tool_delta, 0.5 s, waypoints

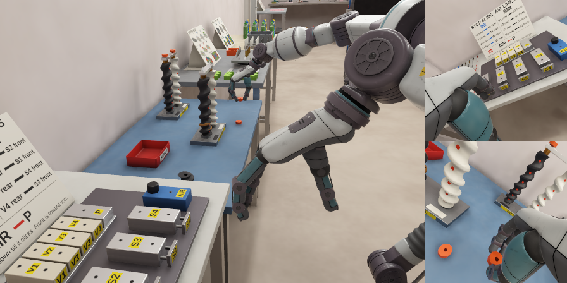R 125 554 1827, 0 100 0, -99 0 12, 21, tips 22 36 153, 34 77 154, 9 78 155. L 109 335 505, 0 100 0, 100 0 0, 119, tips 22 14 152, 30 -130 154, 6 -130 154. Base. Camera 664, -1 40 92, 100 4 0

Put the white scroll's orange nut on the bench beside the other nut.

R492495549500499500485t502519495i498492497m500491497 L500500500500500500500 B500500500
